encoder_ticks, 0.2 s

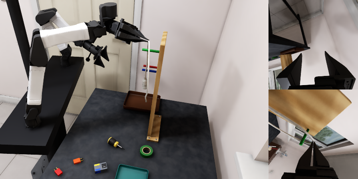R joints 23 16 68 1 159 59, 576 -239 513, 69 -72 3, 31 33 89, 3. L joints -10 -27 168 -20 70 -25, 346 308 101, 85 -20 -49, 33 92 19, 75. Camera 504 -1029 828, 4 81 -58, 100 -1 6
2311,2227,2820,2064,3862,2716,3,1936,1740,3963,1825,2843,1767,75

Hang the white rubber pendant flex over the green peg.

2310,2253,2817,2031,3858,2698,0,1936,1740,3963,1825,2843,1767,75
